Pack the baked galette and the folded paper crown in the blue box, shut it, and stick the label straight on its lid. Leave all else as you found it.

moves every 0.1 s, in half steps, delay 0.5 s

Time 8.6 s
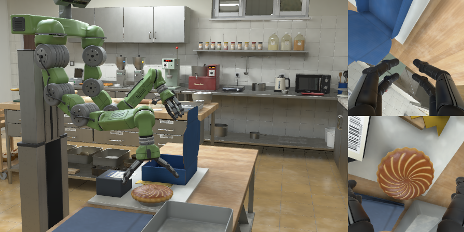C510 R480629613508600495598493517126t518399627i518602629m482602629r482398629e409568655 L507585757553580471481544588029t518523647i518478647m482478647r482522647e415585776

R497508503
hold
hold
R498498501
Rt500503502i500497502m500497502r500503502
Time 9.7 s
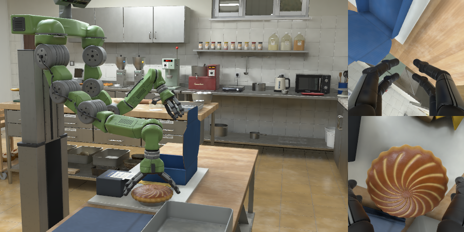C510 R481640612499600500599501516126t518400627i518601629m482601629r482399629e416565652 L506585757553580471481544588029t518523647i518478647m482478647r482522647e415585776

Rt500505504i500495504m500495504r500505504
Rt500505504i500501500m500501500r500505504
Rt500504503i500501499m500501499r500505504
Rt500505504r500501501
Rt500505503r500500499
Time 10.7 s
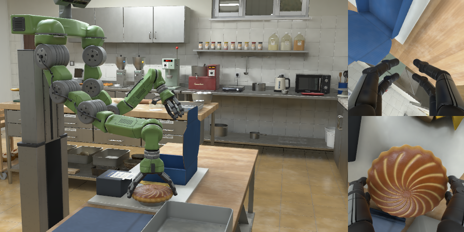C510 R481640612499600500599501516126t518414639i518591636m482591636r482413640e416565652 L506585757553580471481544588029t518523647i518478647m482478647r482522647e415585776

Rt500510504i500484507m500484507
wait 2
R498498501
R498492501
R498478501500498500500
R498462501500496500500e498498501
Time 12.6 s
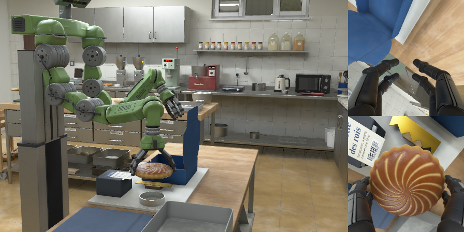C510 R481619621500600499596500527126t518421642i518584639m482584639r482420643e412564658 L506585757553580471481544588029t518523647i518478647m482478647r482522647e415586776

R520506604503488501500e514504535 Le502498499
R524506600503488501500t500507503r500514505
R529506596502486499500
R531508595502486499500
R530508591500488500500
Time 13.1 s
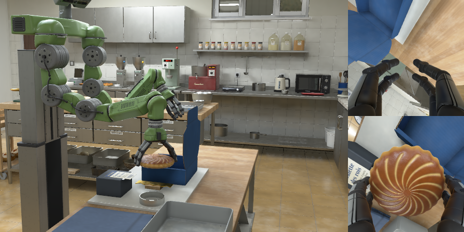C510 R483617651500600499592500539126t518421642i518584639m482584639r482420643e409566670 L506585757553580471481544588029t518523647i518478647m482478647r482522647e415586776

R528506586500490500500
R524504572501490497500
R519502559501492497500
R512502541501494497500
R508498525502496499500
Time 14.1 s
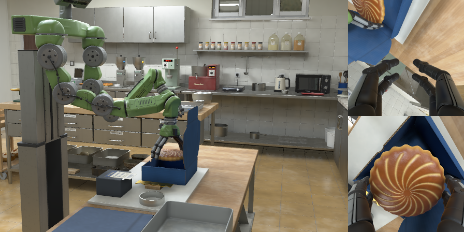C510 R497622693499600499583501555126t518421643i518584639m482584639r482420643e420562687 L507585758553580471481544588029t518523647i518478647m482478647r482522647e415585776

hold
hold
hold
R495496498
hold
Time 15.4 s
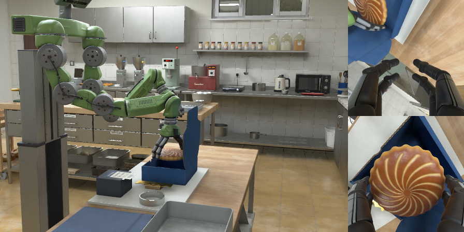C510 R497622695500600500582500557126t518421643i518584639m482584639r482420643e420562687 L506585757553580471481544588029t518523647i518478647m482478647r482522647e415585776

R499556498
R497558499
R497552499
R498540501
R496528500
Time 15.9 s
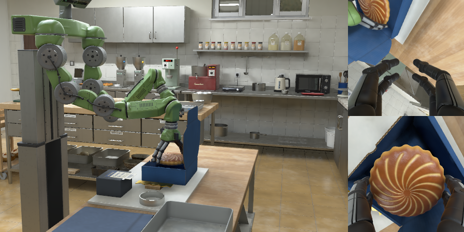C510 R498628695499600500582501557126t518421643i518584639m482584639r482420643e421563687 L507585758553580471481544588029t518523647i518478647m482478647r482522647e415585776

R496518500
R497510499
hold
hold
hold
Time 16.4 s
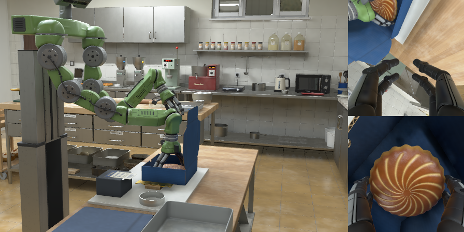C510 R498643695499600500582501557126t519421643i518584639m482584639r482420643e423566687 L507585757553580471481544588029t518523647i518478647m482478647r482522647e415585776

R497500499t500506502i500491504m500491504r500509503
R497500499500500500500t500502501i500497502m500497502r500503502
Rt500499500i500501500m500501500r500499500
Rt500499499i500501499m500501499r500499499
Rt500499499i500501499m500501499r500499499
Rt500498498i500502498m500502498r500499498
Rt500492494i500506496m500506496r500493494
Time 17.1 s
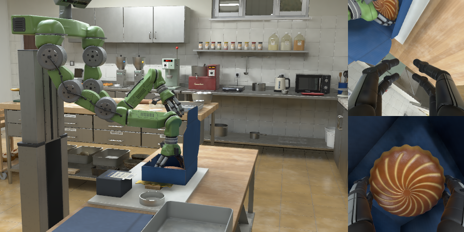C510 R498645695500600500583500556126t519420643i518584639m482584639r482419642e423566687 L507585758553580471481544588029t518523647i518478647m482478647r482522647e415585776

Rt500484488i500515491m500515491r500484489
Rt500483487r500481488
Rt500489492r500487492
Ri500502498m500502498r500494496
hold
hold
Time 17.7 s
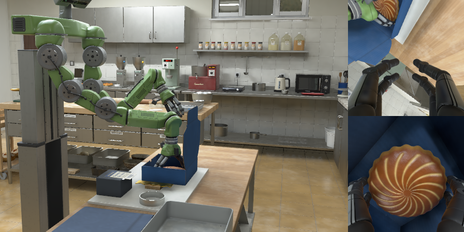C510 R498645695500600500583501556126t519413638i518591636m482591636r482413638e423566687 L507585758553580471481544588029t518523647i518478647m482478647r482522647e415585776

R498494501 L497498499504506499500
R498486501 L497498499510516494500
R497470499 L497498499518528491500
R495456498 L497498499525538486500
R490440496500504500500 L497498499534550482500
R482432492500508500500 L497498499539558478500
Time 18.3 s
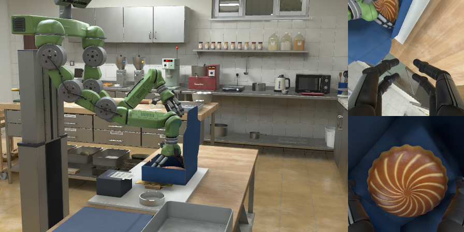C510 R498645695500600500583501557126t519399627i518600630m482600630r482398629e423566687 L507585757553580471482544588029t518523647i518478647m482478647r482522647e415585776

R473432481500518500500 L497498497541562478500
R462442468501528502500e468506485 L497498499542562477500e502500499
R456458449501538502500e483504490 L499496498542562477500e511506500
R455476430501546502500e463510472 L499498496542562477500e511504500
R461488412501552502500 L499500498543564479500
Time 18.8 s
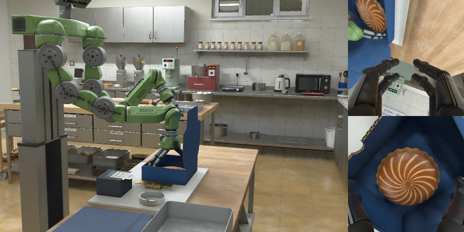C510 R497635694500600499583500555126t519399627i518600630m482600630r482398629e421565687 L507585758553580471516524596029t518523647i518478647m482478647r482522647e415586776

R468494403500554500500 L499498498543564479500
R475498398498554501500 L497498499542562477500
R477500399499552503500 L497498499541560478500
R483498412499546503500 L497498499536554482500
R485500429498536501500 L497498499530546484500
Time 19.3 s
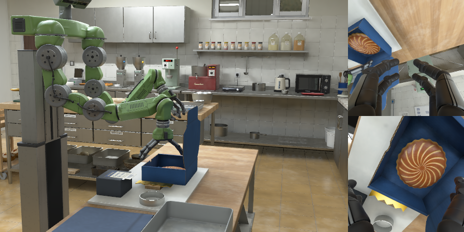C510 R488624683500600500596500528126t519399627i518600630m482600630r482398629e412567682 L507585757553580471566483573029t518523647i518478647m482478647r482522647e416587776

R489498446497526499500 L498500501523534487500
R490498465500518500500 L498498501514522492500
R494498485 L498498501507510497500
hold
hold
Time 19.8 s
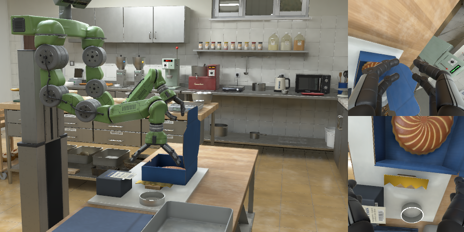C510 R482623659500600500599501483126t519399627i518600630m482600630r482398629e407567674 L507585757553580471585452520029t518523647i518478647m482478647r482522647e417588776

hold
hold
hold
L496498500
hold
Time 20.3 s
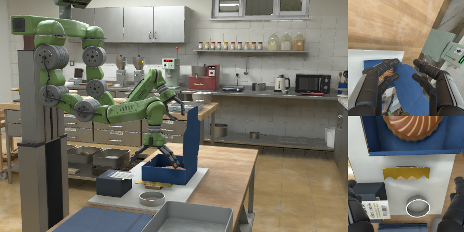C510 R481623652500600500596501473126t519399627i518600630m482600630r482398629e406567671 L507585757553580471584446504029t518523647i518478647m482478647r482522647e418588776

hold
L496498501
hold
R498500501t500503502i500497502m500497502r500503502
R498510501t500502501
R498524501499502498500t500504503i500493505m500493505r500507505
R498542501t499500500i500499500m500499500r500501500
R498556501t500504502i500495503m500495503r500505503
R498562501t500501501i500502498m500502498r500499499
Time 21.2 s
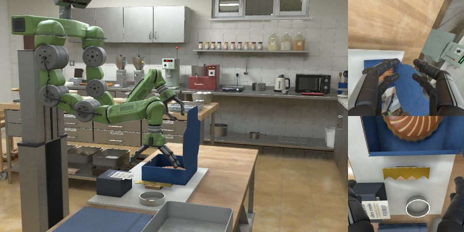C510 R481623652500600500596500473126t519399627i518600630m482600630r482398629e406567671 L507585757553580471584446504029t518523647i518478647m482478647r482522647e417588776

R498560501
R498550501
R498540501
R498526501i500502499m500502499
R496514501
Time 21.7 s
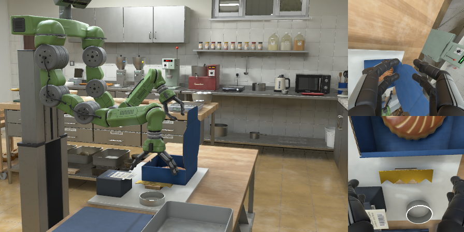C510 R481632653500600500596500472126t518402629i518595633m482595633r482404632e406569671 L507585757553580471584446504029t518523647i518478647m482478647r482522647e417588776

R497504499
R497500499
hold
hold
Rt500506505i500494504m500494504r500506504
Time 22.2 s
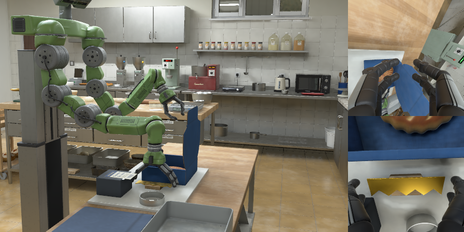C510 R481644653500600500596500472126t518403630i518596633m482596633r482403632e407573671 L507585757553580471584446504029t518523647i518478647m482478647r482522647e417588776

Rt500511509i500488508m500488508r500512508
Rt500512509i500488508m500488508r500512508
Rt500505504i500491506m500491506r500509506
Rt500499499i500497501m500497501r500502501
Rt500502501i500493503m500493503r500506503
Rt500506502i500491504m500491504r500510504
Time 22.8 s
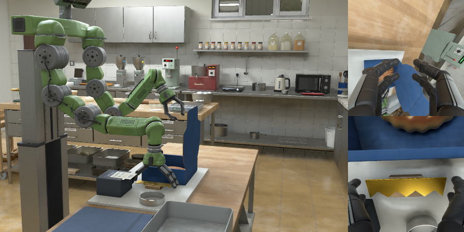C510 R481645653500600500596500472126t518406633i518595634m482595634r482406634e406573671 L507585757553580471584446504029t518523647i518478647m482478647r482522647e417588776

Rt500506503
Rr500510505
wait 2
R498496501
R498488501500498500500
R500472504500494500500
R500456506500490500500
R501436513500482500500e503490503 Le502498499
R504422516500476500500
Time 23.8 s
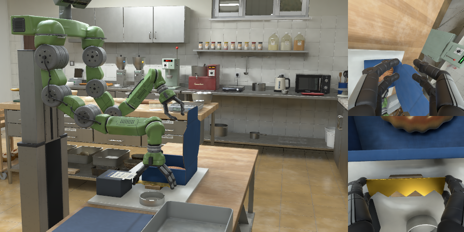C510 R481645653500600500596500472126t518413638i518586639m482586639r482413639e406573671 L507585757553580471584446504029t518523647i518478647m482478647r482522647e418588776

R506414521500470500500
R508412525501464502500
R512426536501462502500
R517446547501462502500
R521472565501462502500
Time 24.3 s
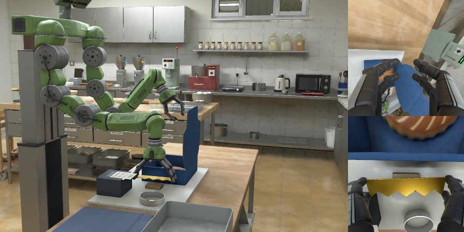C510 R482636654501600500598499479126t518413638i518586639m482586639r482413639e406571672 L507585757553580471584446504029t518523647i518478647m482478647r482522647e417588776

R525492574500464500500
R529510583500464500500
R531520589500464500500
R532524586500464500500 L497498499
R530526583502466499500
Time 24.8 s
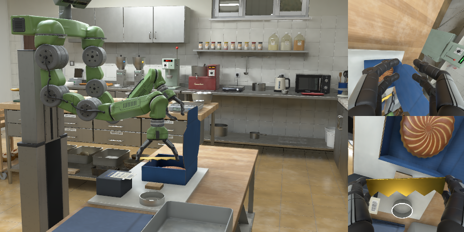C510 R484618661501600500600499506126t518413638i518586639m482586639r482413639e409565674 L507585757553580471584446504029t518523647i518478647m482478647r482522647e417588776

R525532568502472499500
R518538551502478499500
R512546530501486497500
R506550515501494497500
R501552504
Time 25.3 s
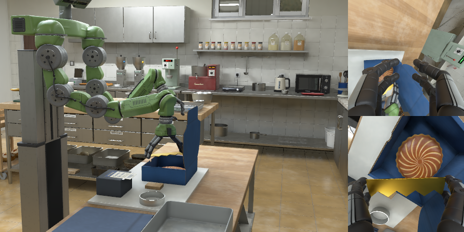C510 R493620683500600499591501541126t518413638i518586639m482586639r482413639e416563682 L507585757553580471584446504029t518523647i518478647m482478647r482522647e417588776

R499548498
R499540496
R497530497t500506503i500493504m500493504
R497518499
R496510500
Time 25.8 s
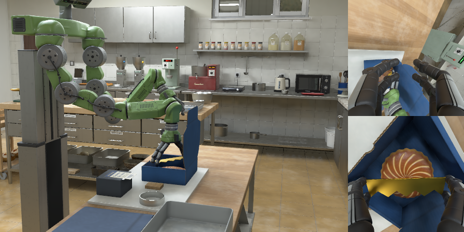C510 R498631695499600500583501556126t518413638i518586639m482586639r482413639e422564687 L507585757553580471584446504029t518523647i518478647m482478647r482522647e417588776

hold
R497500499
hold
hold
hold
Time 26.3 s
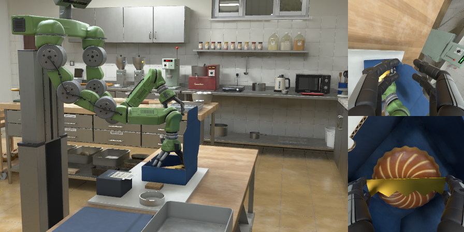C510 R499640695500600500583500556126t518414639i518587639m482587639r482414639e423565687 L507585757553580471584446504029t518523647i518478647m482478647r482522647e417588776

hold
Rt500502501i500496502m500496502r500504502
Rt500501500i500500501m500500501r500500501
Rt500499499i500501499m500501499r500499499
Rt500498499i500501499m500501499r500499499
Rt500497498i500502498m500502498r500498498
Rt500497498i500503498m500503498r500497498
Rt500495496i500506496m500506496r500493496
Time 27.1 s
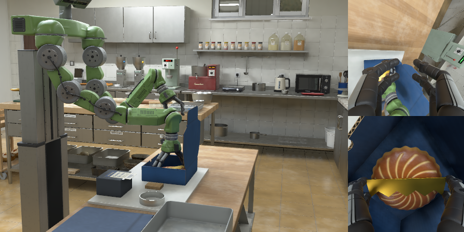C510 R499641695500600500583500556126t518414639i518588638m482588638r482414639e423566687 L507585757553580471584446504029t518523647i518478647m482478647r482522647e417588776

Rt500495496r500494496
hold
Ri500501499m500501499
hold
hold
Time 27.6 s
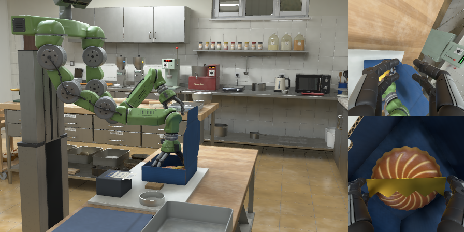C510 R499641695500600500583500556126t518410636i518591636m482591636r482410637e422566687 L507585757553580471584446504029t518523647i518478647m482478647r482522647e417588776

hold
hold
hold
R497498497
hold
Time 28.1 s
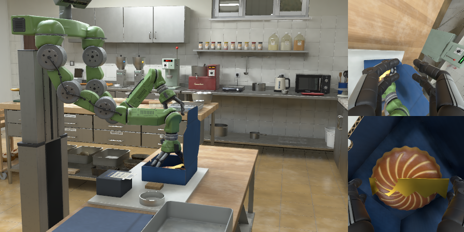C510 R499641695500600500583500556126t518406633i518595633m482595633r482405633e422566687 L507585757553580471584446504029t518523647i518478647m482478647r482522647e417588776

hold
hold
hold
R498490501t500501501i500499500m500499500r500501500 L499496498500502500500
R497480499t500507506i500493505m500493505r500507505 L502494495501502502500
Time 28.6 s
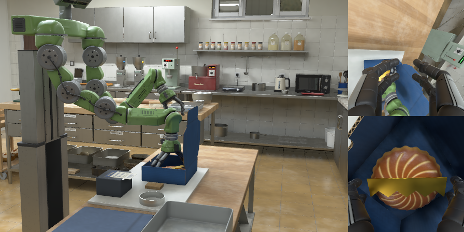C510 R499641695500600500583500556126t518406632i518595633m482595633r482405633e422566687 L507585757553580471584446504029t518523647i518478647m482478647r482522647e417588776

R497466499t500511509i500488508m500488508r500512508 L504492494501502504500
R495454498500498500500t500512509i500488508m500488508r500512508 L503492492500502504500
R496440495499492498500t500512507i500488507m500489507r500511507 L503490490500504504500
R494432490499486496500t500511506i500488507m500488507r500512507 L506488489500504506500
R491428482498476494500t500509504i500489505m500488505r500512505 L508486488501504508500
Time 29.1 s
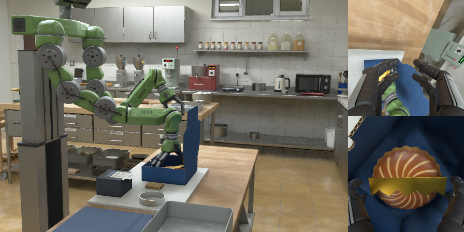C510 R499640695500600500583500556126t518406633i518594633m482594633r482405633e422566687 L507585757552580471584446504029t518523647i518478647m482478647r482522647e418588776

R488432475497468493500t500506502i500490503m500488503r500512503 L509486486499504509500
R488438468496458489500t500505500i500490501m500489501r500511501 L511484485500506511500
R485444461493450488500t500504500i500488500m500488500r500512500 L515484483500506511500
R483446457490444487500t500505500i500489500m500489500r500511500 L519482482501506513500
R483448457489442487500t500508500i500489500m500489500r500511500 L520484479501508513500
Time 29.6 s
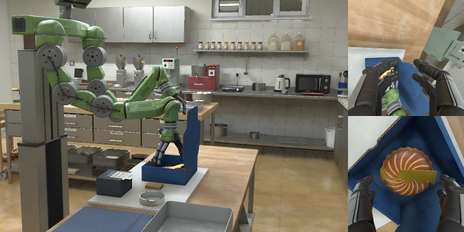C510 R498626693503600499579498562126t518425646i518577645m482577645r482423645e420564686 L509583755547583470587451501029t518523647i518478647m482478647r482522647e423585775

R483450457487442488500t500510500i500488500m500489500r500512500 L521484481501508513500
R483450457486442486500t500509500i500488500m500489500r500512500 L522486480500508515500
R483450457484444487500t500509500i500489500m500489500r500512500 L525488482500508515500
R483448457482444488500t500508500i500488500m500488500r500512500 L527490481500510515500
R484450459480444487500t500509500i500488500m500488500r500512500 L527492481498510516500
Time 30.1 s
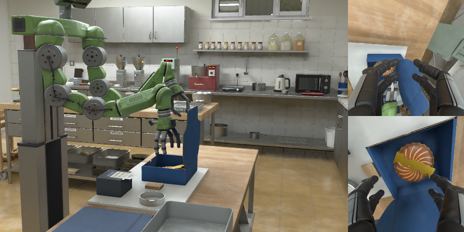C510 R496612686513599497551496586112t518433647i518561647m482560647r482440647e412566683 L512580751538587468591459497029t518523647i518478647m482478647r482522647e432579774

R484450459480444487500t500509500i500488500m500488500r500512500e484516487 L529492480498510516500
R483450457478446487500t500510500i500488500m500488500r500512500 L528494483499508513500
R485450456477446490500t500510500i500490500m500494500r500505500 L528498485499508513500
R493452460476448494500t500510500i500495500m500495500r500505500 L526500485497508514500
R503458464477450501500t500512500i500496500m500496500r500504500 L527500487497508514500
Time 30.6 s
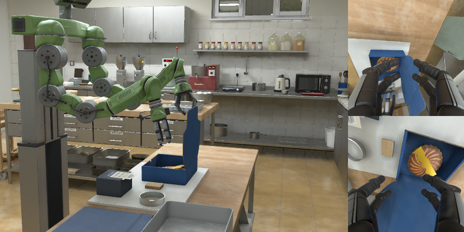C510 R492597674529596494496507600077t518449647i518542647m482541647r482459647e404569680 L519577746521591465596473488029t518523647i518478647m482478647r482522647e443568772

R517464467480452508500i500499500m500499500r500501500 L525502488498506512500
R531470470482452516500t500503499i500492498m500492498r500508498 L524502490499506509500
R548478475486454525500t500502500i500499500m500498500r500501500 L520504492498506507500
R560482478489456532500t500503500i500498500m500498500r500502500 L519502493498506507500
R566484482494458535500t500507499i500495499m500495499r500505499 L517504493498504507500
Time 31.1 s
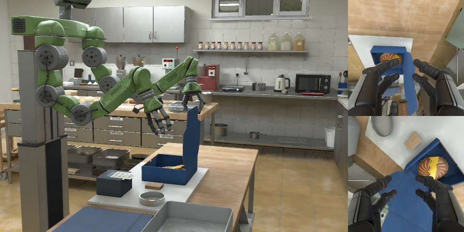C510 R489585663540591493452528583048t518464647i518528647m482529647r482471647e400572677 L527577741505593463597487481029t518523647i518478647m482478647r482522647e455557771

R565486485498460533500t500501500i500501500m500501500r500499500 L513502495498504507500
R555488487501466530500t500501500i500503500r500497500 L507502497498502505500
R543490489501472523500r500496501 L503498497499502503500
R528492495501480514500 L501498497499502503500
R514494499501488508500 L501496497
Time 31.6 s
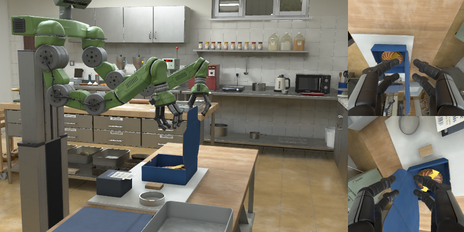C510 R500579656523597495418522552036t518472647i518524646m482525646r482476646e417559672 L533579738494592462597496475029t518523647i518478647m482478647r482522647e464549769

R504496499499494503500 L497498499
L496498500500500500500
hold
R496498501
hold
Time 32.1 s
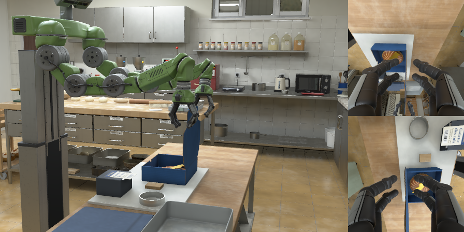C510 R512578653501600500404501529036t518474647i518526646m482525646r482474647e438538667 L536580737489591461596500473029t518523647i518478647m482478647r482522647e468544769

hold
L494496500
R494498500 L491496499
hold
hold
